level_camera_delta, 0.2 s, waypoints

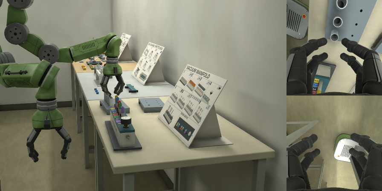R -293 449 1075, 0 100 0, -97 0 -25, 68, tips 18 -42 146, 18 42 146, -18 42 146, -18 -42 147. L -154 418 1806, -1 100 -1, 89 1 45, 29, tips 19 22 147, 18 -23 146, -18 -22 146, -18 22 146. Base. Camera 1384, 0 23 97, 100 0 0

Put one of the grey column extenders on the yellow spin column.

R500500500500500500501t500500500i500501500m500500500r500499500 L501508501501500500501t500500500i500500500m500500500r500500500 B500500500
